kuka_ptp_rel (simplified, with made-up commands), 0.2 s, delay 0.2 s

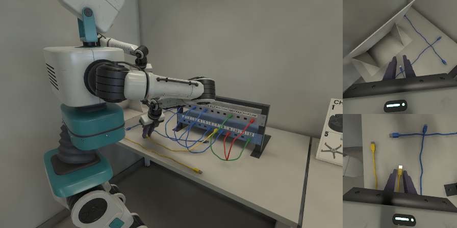R joints 80 15 -113 105 -111 39 -172, 344 103 16, 0 50 -87, 100 -1 0, 23. L joints 120 49 -117 115 -97 98 -49, 451 341 239, 17 47 -87, 94 -34 0, 23. Torso joints 342. Base. Camera -152 -754 530, 58 73 -36, 78 -62 0

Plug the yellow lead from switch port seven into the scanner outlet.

R: GRIP(0.2)
